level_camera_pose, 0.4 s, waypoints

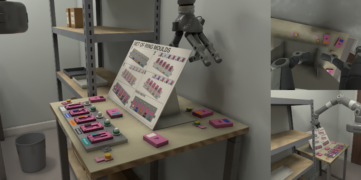R 200 167 973, 7 100 4, 58 -1 -81, 30, tips 0 -28 158, 30 125 157, 0 25 160, -30 124 157. Base. Camera 376, 0 28 96, 100 0 0
R550542493507600504558499419030t500500500i500500500m500500500r500500500 B500500500

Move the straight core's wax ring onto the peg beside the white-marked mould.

R553583490508600503550499413030r500499501
